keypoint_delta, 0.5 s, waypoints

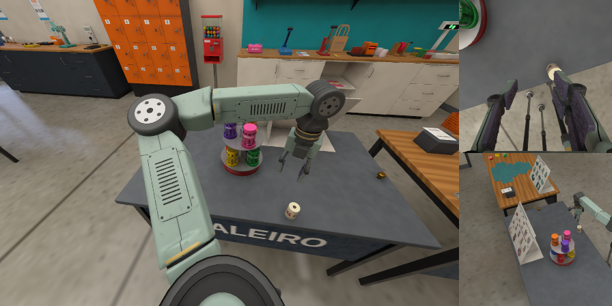R 207 390 338, 0 100 1, 88 1 -48, 54. Base. Camera 1356, 0 68 74, 100 0 0

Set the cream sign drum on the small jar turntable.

R535595448501500497503499499
